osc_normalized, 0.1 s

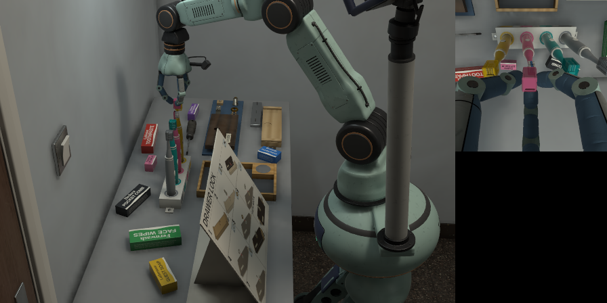R 499 -210 283, 1 7 -100, 50 87 7, 13, tips 0 -18 145, 13 7 144, -11 6 144. Base. Camera 224 1356 1099, 7 -84 -53, -100 -8 0

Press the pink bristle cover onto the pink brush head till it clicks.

[0.000, 0.000, 0.000, 0.000, 0.000, 0.000, 1.00, 0.006, 0.004, 0.001, -0.005, -0.007, -0.005, 0.000, 0.000, 0.000, 0.000, 0.000, 0.000]
